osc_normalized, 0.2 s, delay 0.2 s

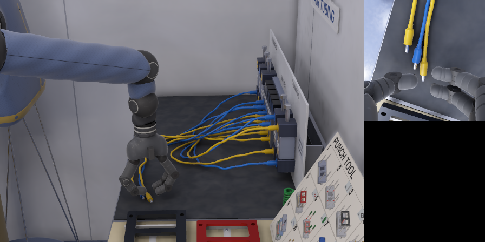R 610 -474 29, 2 -4 -100, 93 36 1, 20, tips 0 -22 158, 15 21 160, -15 21 160. Base. Camera 774 -1791 821, -5 91 -40, 100 4 -3

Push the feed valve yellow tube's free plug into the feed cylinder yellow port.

[-0.004, 0.000, -0.057, 0.000, 0.000, 0.000, 0.74, 0.000, 0.000, 0.000, 0.000, 0.000, 0.000, 0.000, 0.000, 0.000, 0.000, 0.000, 0.000]
